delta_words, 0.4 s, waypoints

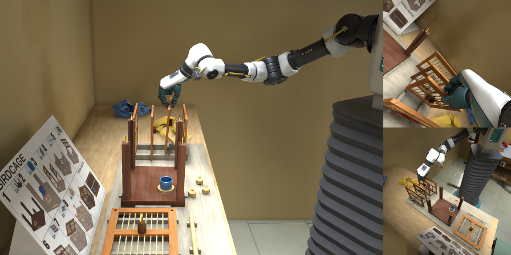R -64 396 1325, -2 96 26, -100 0 -7, 2, tips 15 37 126, 20 55 126, 4 54 125, -9 40 66, -21 39 59. Base. Camera 621, 2 34 94, 100 -5 0

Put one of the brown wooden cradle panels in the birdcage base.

R up 3 tipaway 0 close 2t500514496i500494498m501493497r500500500l500500500 B500500500
